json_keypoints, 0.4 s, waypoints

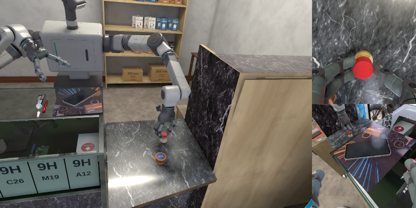R 509 -39 320, 42 68 -60, 79 -60 -13, 126, tips 0 -75 146, 12 74 147, -12 74 147. L 691 470 49, 1 0 -100, -34 94 0, 25, tips 0 21 146, 12 -21 146, -12 -20 146. Camera 1473 184 721, -82 24 -51, 22 97 9
{"right": {"points": [458.7, -120.2, 391.9, 451.6, 5.3, 329.2, 567.0, -82.3, 310.7], "thumb": [0.0, -74.9, 145.6], "index": [11.5, 73.6, 146.7], "middle": [-11.5, 73.6, 146.7]}, "left": {"points": [690.3, 469.5, 168.8, 683.4, 490.5, 48.8, 698.7, 448.6, 48.9], "thumb": [0.0, 21.2, 145.7], "index": [11.5, -20.9, 145.9], "middle": [-11.5, -20.2, 146.2]}}

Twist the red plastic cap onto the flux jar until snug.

{"right": {"points": [458.9, -120.5, 391.6, 451.8, 5.1, 329.1, 567.2, -82.5, 310.6]}, "left": {"points": [690.1, 469.0, 164.8, 686.5, 482.3, 44.8, 695.8, 456.6, 44.8], "thumb": [0.0, 3.6, 139.4], "index": [11.5, -8.2, 142.9], "middle": [-11.5, -7.5, 142.1]}}
